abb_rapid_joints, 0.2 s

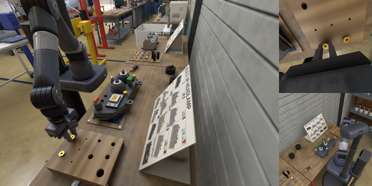R joints 64 49 77 0 54 -63, 280 -460 932, 0 0 -100, -3 -100 0, 21. Torso joints 561. Base. Camera 649 -701 1417, -20 76 -63, 97 23 -3
MoveAbsJ [64.4,48.9,77.2,0.0,54.0,-62.8], vmax, fine, tool0;
g_MoveTo 20.9;
Set_torso [561.0];
Set_base [0.0,0.0,0.0];

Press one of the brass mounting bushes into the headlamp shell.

MoveAbsJ [63.3,45.4,78.0,0.0,56.8,-61.7], vmax, fine, tool0;
g_MoveTo 0.0;
Set_base [0.1,0.2,0.0];
